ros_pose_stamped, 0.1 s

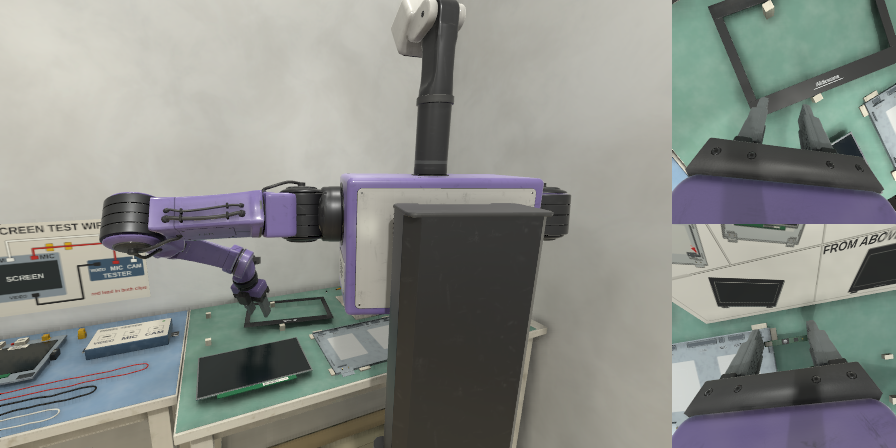R 425 -73 73, 41 14 -90, 32 -95 0, 61. L 364 400 74, 39 -16 -91, -37 -93 0, 44. Base. Camera -531 214 538, 98 -6 -21, -6 -100 1
right_pose: {position: {x: 0.4246, y: -0.0734, z: 0.0734}, orientation: {x: -0.962, y: -0.160, z: -0.221, w: 0.035}}
right_gripper: {position: 0.0612}
left_pose: {position: {x: 0.3637, y: 0.4002, z: 0.0744}, orientation: {x: 0.959, y: -0.186, z: 0.212, w: 0.042}}
left_gripper: {position: 0.0441}
base: {forward: 0.0000, left: 0.0000, turn_left: 0.000}

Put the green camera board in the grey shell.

right_pose: {position: {x: 0.4089, y: -0.0100, z: 0.0703}, orientation: {x: -0.961, y: -0.160, z: -0.222, w: 0.036}}
right_gripper: {position: 0.0571}
left_pose: {position: {x: 0.3636, y: 0.4000, z: 0.0744}, orientation: {x: 0.958, y: -0.186, z: 0.212, w: 0.042}}
